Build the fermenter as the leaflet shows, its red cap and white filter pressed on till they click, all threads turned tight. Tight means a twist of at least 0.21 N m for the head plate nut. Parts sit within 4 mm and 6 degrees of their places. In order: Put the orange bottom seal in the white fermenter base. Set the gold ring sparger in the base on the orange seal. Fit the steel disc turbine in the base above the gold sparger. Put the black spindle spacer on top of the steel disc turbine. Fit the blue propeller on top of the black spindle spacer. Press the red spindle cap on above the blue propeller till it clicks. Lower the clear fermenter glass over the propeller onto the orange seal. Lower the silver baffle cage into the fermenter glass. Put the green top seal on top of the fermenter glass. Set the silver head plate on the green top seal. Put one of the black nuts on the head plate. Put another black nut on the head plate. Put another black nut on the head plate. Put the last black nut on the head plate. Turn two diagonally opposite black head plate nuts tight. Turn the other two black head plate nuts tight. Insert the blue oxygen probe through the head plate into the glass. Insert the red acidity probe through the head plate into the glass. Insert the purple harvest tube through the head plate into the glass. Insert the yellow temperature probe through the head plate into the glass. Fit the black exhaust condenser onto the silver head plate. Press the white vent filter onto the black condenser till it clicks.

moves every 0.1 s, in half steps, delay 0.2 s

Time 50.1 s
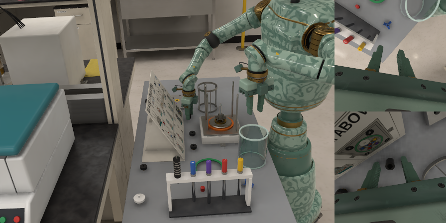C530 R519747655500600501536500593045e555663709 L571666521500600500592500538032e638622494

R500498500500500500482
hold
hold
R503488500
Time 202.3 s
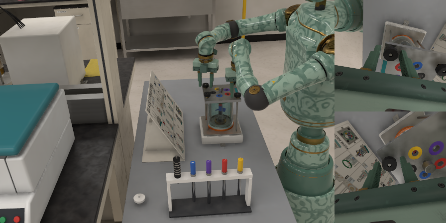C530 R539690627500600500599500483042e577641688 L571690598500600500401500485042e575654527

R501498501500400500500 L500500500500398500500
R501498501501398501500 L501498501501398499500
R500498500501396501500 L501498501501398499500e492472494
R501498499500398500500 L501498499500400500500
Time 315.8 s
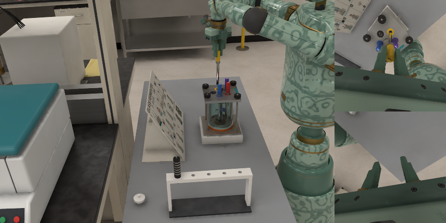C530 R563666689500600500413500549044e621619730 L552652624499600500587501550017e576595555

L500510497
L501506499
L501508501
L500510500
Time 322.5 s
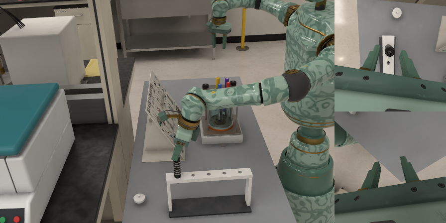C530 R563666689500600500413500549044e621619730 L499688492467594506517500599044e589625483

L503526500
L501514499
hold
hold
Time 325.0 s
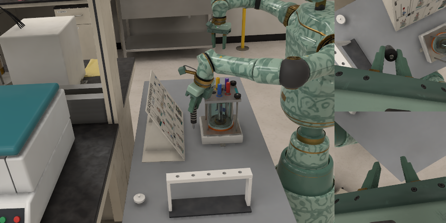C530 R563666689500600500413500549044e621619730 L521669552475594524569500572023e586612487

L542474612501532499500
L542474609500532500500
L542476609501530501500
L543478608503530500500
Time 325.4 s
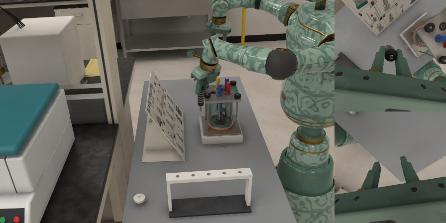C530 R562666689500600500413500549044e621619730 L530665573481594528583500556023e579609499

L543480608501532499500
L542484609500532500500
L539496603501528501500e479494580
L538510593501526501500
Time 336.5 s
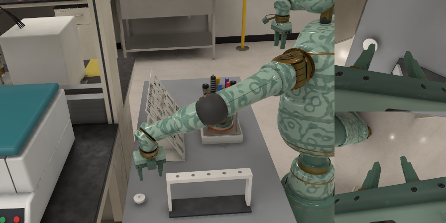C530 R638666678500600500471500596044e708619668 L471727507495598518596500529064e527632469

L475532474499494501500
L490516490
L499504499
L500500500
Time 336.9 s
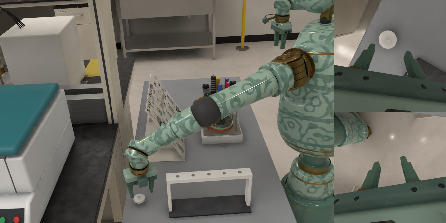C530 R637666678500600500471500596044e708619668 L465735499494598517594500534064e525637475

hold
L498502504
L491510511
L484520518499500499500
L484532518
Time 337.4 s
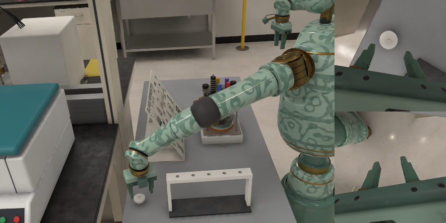C530 R638666678500600500471500596044e708619668 L464735500494598517594500534064e524638477

L491540511
L496536504
L500528500
L501516499
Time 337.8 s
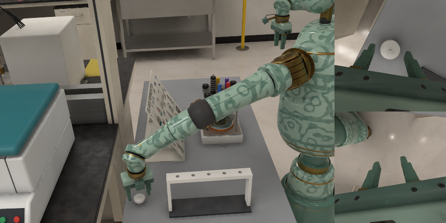C530 R637666678500600500471500596044e708619668 L462743503495599516594499534064e522647486

hold
hold
L500498500
L500498500500500500460
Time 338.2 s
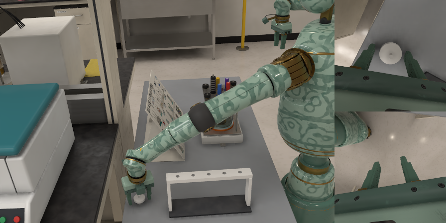C530 R638666678500600500471500596044e708619668 L462746503494599516594500534064e523649487

L500498500500500500460
L500500500500500500460
L500500500500500500490
L500496500500500500490
L501476501500500500490
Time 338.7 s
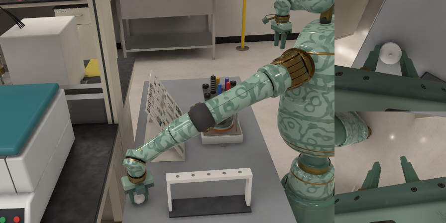C530 R638666678500600500471500596044e708619668 L462746503494599516594500534042e523649487

L505452506
L523434530
L539426559
L549424575
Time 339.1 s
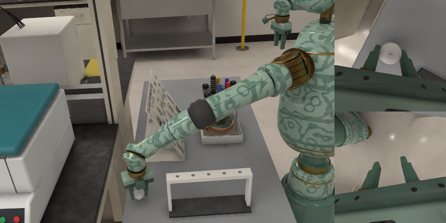C530 R637666678500600500471500596044e708619668 L464737506494599516594500534042e523639480

L554424581
L557424584
L557424584
L555424585500500500500
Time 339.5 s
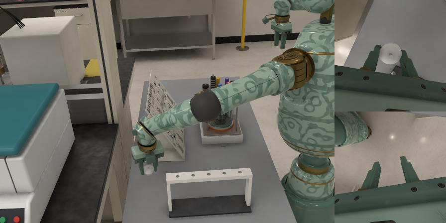C530 R638666678500600500471500596044e708619668 L477718526494599516594500534042e525630472

L554424584
L555424585
L557426584501500499500
L555424585
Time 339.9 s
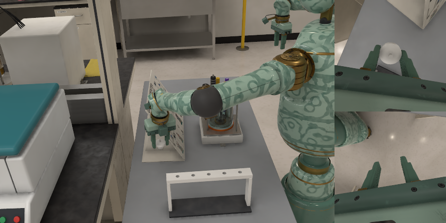C530 R638666678500600500471500596044e708619668 L487703541494599516594501534042e524626473

L554424584
L555424585
L557426584
L557428584
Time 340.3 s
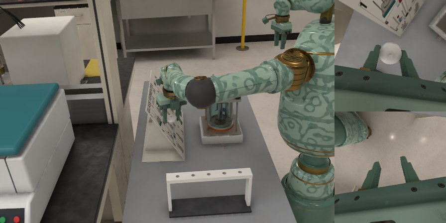C530 R638666678500600500471500596044e708619668 L500686560494599516594500534042e521621482

Re499500501 L557430587e485454575
L561436591
L562442593
L562454593
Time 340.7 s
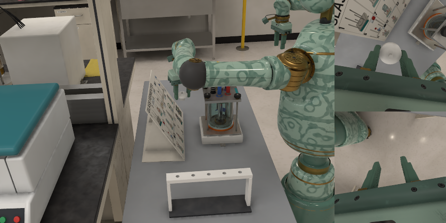C530 R638666678500600500471500596044e708619668 L515669582494599515594500534042e517611498

L563462597
L566476600
L567488601
L566496597
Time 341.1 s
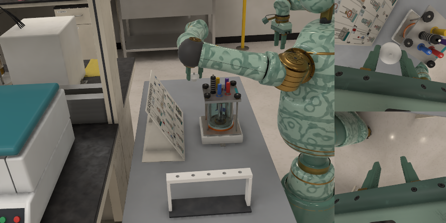C530 R638666678500600500471500596044e708619668 L527663601494599515594500534042e519604521

L559500587
L543504566
L527508543
L512506519
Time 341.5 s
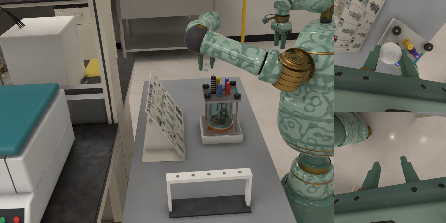C530 R638666678500600500471500596044e708619668 L540663620494599515594500534042e526602541

hold
hold
hold
hold
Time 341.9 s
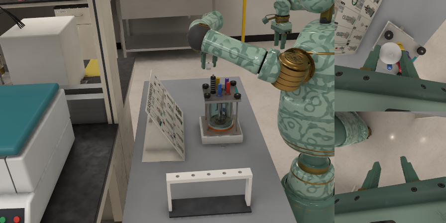C530 R638666678500600500471500596044e708619668 L542663623494599516594500534042e527603544

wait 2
L510502485
L519508468
L521510464
L518508469
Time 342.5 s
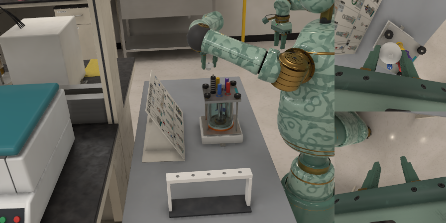C530 R638666678500600500471500596044e708619668 L543664620494599516594500534042e526602541

L512506481
L504506493
L501508499
L500508500
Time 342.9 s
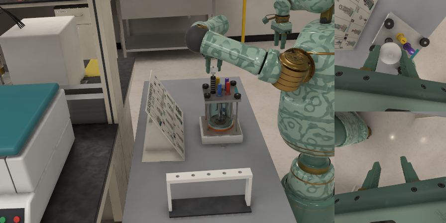C530 R638666678500600500471500596044e708619668 L546666615494599516594500534042e524602539

L500512500
L501518499
L501512499
hold
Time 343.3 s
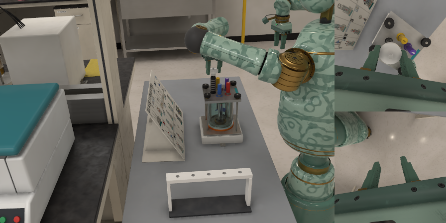C530 R638666678500600500471500596044e708619668 L546669615494599516594500534042e524604539

hold
L500508500
L500512500
L500518500
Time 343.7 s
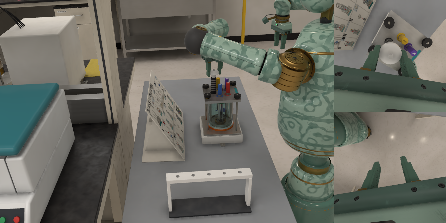C530 R638666678500600500471500596044e708619668 L546669615494599516594500534042e524604539

L500524500
L501526499
L501530499499500499500
hold
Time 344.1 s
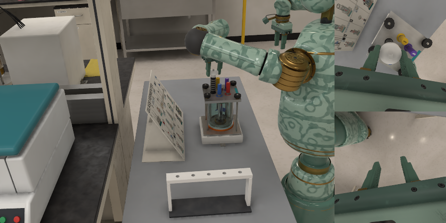C530 R638666678500600500471500596044e708619668 L546670615493598517594500534042e524604539

hold
L500522500
L500516500
L500512500
L501508499
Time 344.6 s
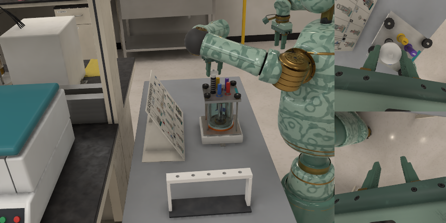C530 R638666678500600500471500596044e708619668 L546670615494598517594500534042e524604539

L501506499
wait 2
L501502499
L501500499
L501498499
L501496499
L501492499
L501490499
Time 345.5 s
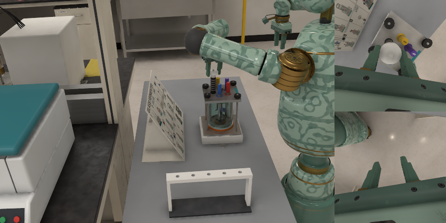C530 R638666678500600500471500596044e708619668 L546670615494599516594500534042e524604539

hold
hold
hold
L500502500
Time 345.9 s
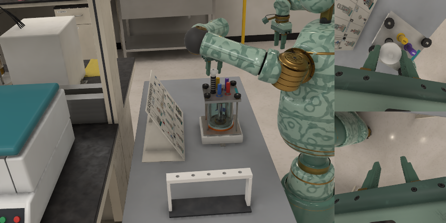C530 R638666678500600500471500596044e708619668 L546669615494599516594500534042e524603539

L501504499
L501504499
L501504499
hold
hold
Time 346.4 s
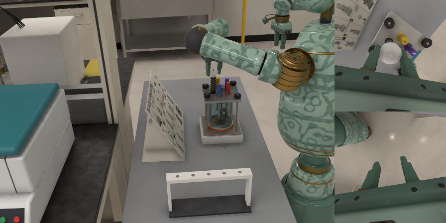C530 R638666678500600500471500596044e708619668 L546670615494599516594500534042e524604539

L500500500500500500514
hold
hold
L501498499
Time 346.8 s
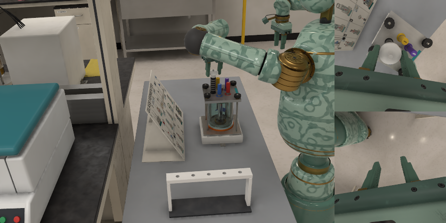C530 R638666678500600500471500596044e708619668 L546670615494599516594500534056e524604539

L501494499
L501476499
L497456494500502500500
L485444470499510499500
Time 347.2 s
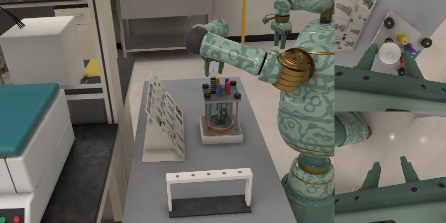C530 R638666678500600500471500596044e708619668 L546666615494599516594500534056e524603539

L471444442496522498500
L456460415493532498500
L448482398493538498500
L443494392492542500500
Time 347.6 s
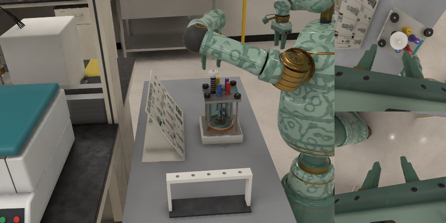C530 R638666678500600500471500596044e708619668 L540657603497599514598500519056e521599526

L443500389490542501500
L443504389490542501500
L443510389490542501500
L441518388490542501500
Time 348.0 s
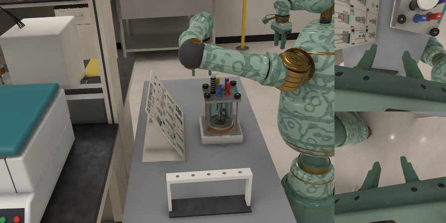C530 R638666678500600500471500596044e708619668 L526656577501600509599500483056e518605503

L444524391490542501500
L448528398490538504500
L452532408493534504500
L464528430494526503500
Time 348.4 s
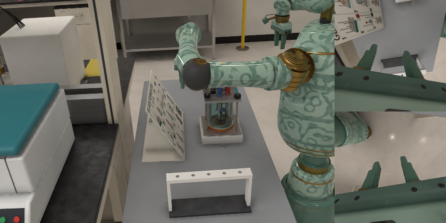C530 R637666678500600500471500596044e708619668 L515661556501600503591500458056e521614483

L476520454494518503500
L488510478
hold
L500500497
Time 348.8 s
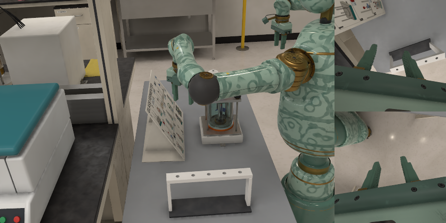C530 R638666678500600500471500596044e708619668 L509665546500600500583500445056e524618475

hold
L501500499
hold
hold
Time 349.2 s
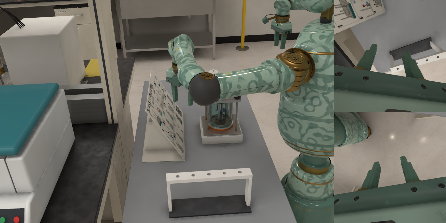C530 R638666678500600500471500596044e708619668 L509665545500600500584500445056e524618474

hold
hold
hold
hold
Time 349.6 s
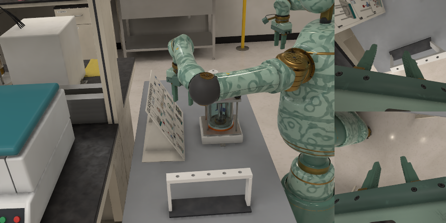C530 R638666678500600500471500596044e708619668 L510665546500600500584500445056e524618474

hold
hold
